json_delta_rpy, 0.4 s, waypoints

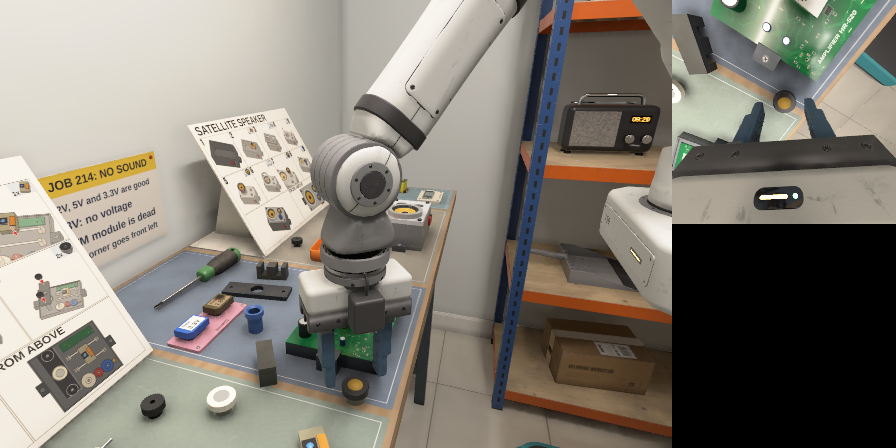R 505 399 44, -1 1 -100, -80 -60 0, 50. Base. Camera 397 748 357, 32 -88 -35, -94 -34 -1

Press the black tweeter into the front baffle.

{"arm": {"position": {"x": -0.1, "y": -0.4, "z": -4.8}}, "base": {"forward": 0.2, "left": 0.0, "turn_left": 0.0}}
